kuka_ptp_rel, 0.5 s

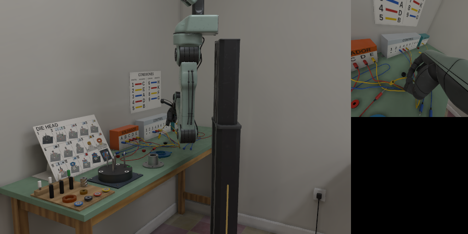R joints 83 -4 128 8 -80 17, 198 -451 157, 31 -8 -95, -6 -100 6, 0, tips 23 45 129, 27 62 131, 8 54 75, -14 51 67. Torso joints 758. Base. Camera 132 1633 586, 1 -98 -18, -100 -1 0

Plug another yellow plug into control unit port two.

PTP_REL {A1 -6.91, A2 12.23, A3 -15.68, A4 -16.03, A5 0.99, A6 24.02}
